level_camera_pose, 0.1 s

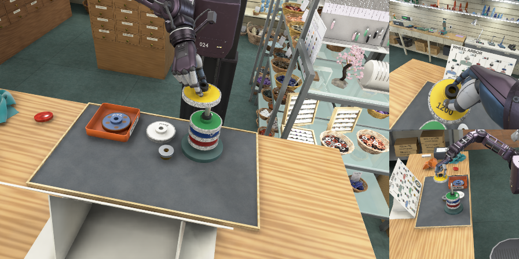R 56 376 586, 50 86 -13, -23 -1 -97, 20, tips 13 16 104, 12 61 105, 5 38 53, -9 36 47, -18 35 43. Base. Camera 661, 6 66 75, 100 -10 0
R514594397550586487477499403020t500500500i500500500m500500500r500500500l500500500 B500500500

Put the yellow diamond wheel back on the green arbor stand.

R519593408551586492483500401005t502519495i503479494
